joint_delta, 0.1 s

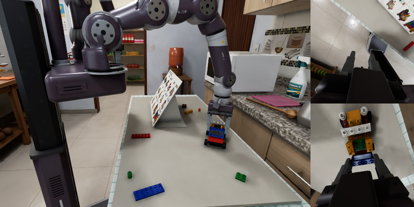R joints 14 67 3 87 0 22 -53, 494 -295 909, 1 0 -100, 63 -77 0, 63. L joints 40 -4 31 120 0 33 -41, 266 361 1139, 0 0 -100, -2 -100 0, 40. Torso joints 864. Base. Camera -66 -721 1262, 47 81 -34, 87 -49 1

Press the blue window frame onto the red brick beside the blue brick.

R500502500498500499500490 B500500500
